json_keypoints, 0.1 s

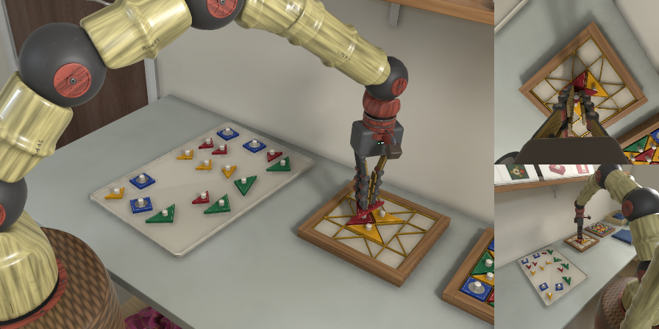R 745 -128 87, 0 1 -100, 92 -40 0, 10. Base. Camera -62 -757 832, 51 66 -56, 80 -61 1
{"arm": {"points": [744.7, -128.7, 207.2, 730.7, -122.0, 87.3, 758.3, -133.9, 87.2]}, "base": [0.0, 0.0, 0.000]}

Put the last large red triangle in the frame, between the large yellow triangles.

{"arm": {"points": [757.0, -168.6, 199.5, 743.7, -165.6, 79.5, 770.4, -171.7, 79.5]}, "base": [0.3, -0.1, 0.000]}
